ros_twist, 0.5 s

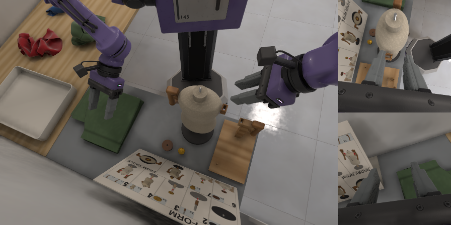R 532 -327 1038, 67 -37 -65, -49 -87 0, 58. L 532 80 1134, -19 -57 -80, -94 33 -1, 34. Base. Camera 757 -38 1559, -38 -12 -92, -3 99 -12

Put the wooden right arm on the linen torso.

right_twist: {linear: {x: 0.000, y: 0.000, z: 0.000}, angular: {x: 0.00, y: 0.00, z: 0.00}}
right_gripper: {position: 0.058}
left_twist: {linear: {x: 0.036, y: 0.149, z: -0.161}, angular: {x: -0.15, y: 0.06, z: 0.01}}
left_gripper: {position: 0.030}
cmd_vel: {linear: {x: 0.000, y: 0.000}, angular: {z: 0.000}}
